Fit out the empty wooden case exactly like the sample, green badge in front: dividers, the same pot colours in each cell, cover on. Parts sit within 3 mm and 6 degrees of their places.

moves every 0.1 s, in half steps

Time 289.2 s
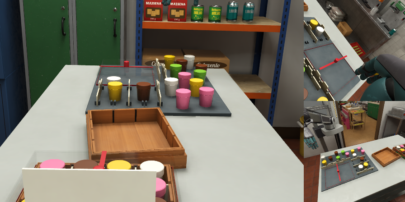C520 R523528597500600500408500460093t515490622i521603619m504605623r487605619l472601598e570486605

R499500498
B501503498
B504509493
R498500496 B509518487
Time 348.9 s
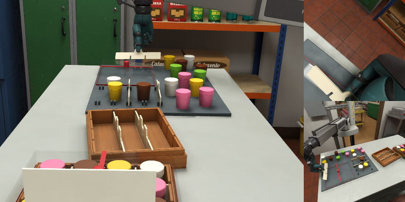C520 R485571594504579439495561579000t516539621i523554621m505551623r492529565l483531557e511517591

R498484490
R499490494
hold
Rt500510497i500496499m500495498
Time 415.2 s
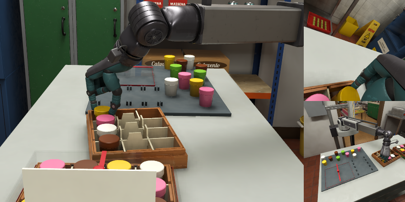C520 R471576452500600501417499555019t515518622i516571623m507533570r492529565l483531557e519527450

R499500503t500497500i500502500r500500499
Rt500494500i500509500m500500504r500500503l500500503
Rm500500507r500501507l500499506
Rt500498500i499506500m499502511r500501505l500501509
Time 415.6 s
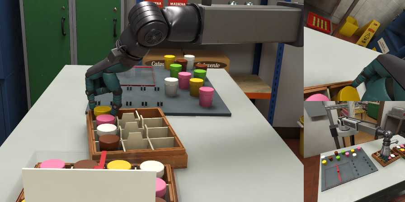C520 R471576452500600501417500555027t515513622i516578623m507533574r492529568l482531560e519527451

R499490503t500501500m499502510r500501503l500501505
R499470503m500503508r500501503l500501503
R504452509500502500500t500503500i500499500m500502505r499502506l500501506
R517448528500504500500t500499500i500504500m500502504l500501506
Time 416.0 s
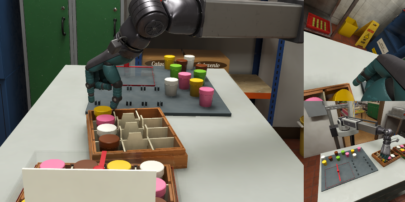C520 R472571453500600501417499556028t515515622i515580623m506535585r492530574l482531566e520522451

R532452552500510500500t500499500i500503500m500501502
R549468577499518498500t500507499i500495500m500500499r500500499l500500501
R561484593499526498500t501515498i501485500m500498496r500499496l501500497
R567494604500534500500t502522495i502478498m500498496l502499496
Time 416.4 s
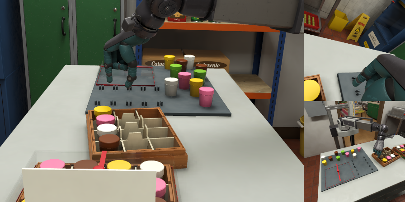C520 R482563468500600500425500566020t515521621i515576623m506536585r491531577l482532569e528516462

R567498604500538500500t500492501i500506500m500501502r500500501l500501502
R567500604500540500500i499513500l500501502
R565502603501542497500
R566500604501544497500l500500502
